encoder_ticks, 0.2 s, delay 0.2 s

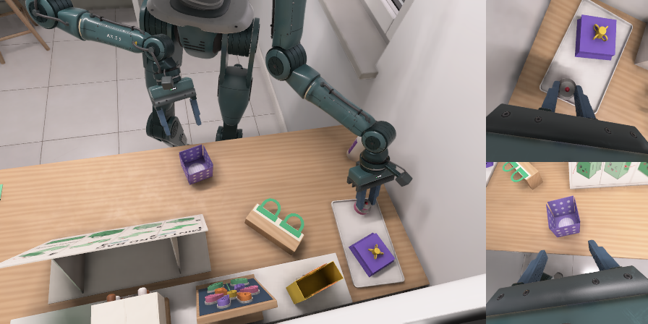R joints 16 26 -82 114 -12 -64 -128, 283 28 90, 51 37 -77, 60 -80 2, 79. L joints 12 4 56 80 4 -66 153, 375 565 40, 39 24 -89, 52 -85 0, 29. Torso joints 465. Base. Camera 770 230 812, -49 -2 -87, -19 98 8
2229,2342,1114,3343,1917,1316,594,79,2184,2098,2687,2955,2098,1301,3786,29,465,0,0,2048

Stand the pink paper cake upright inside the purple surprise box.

2228,2342,1114,3343,1917,1316,594,79,2186,2094,2687,2990,2094,1268,3789,26,465,0,0,2048
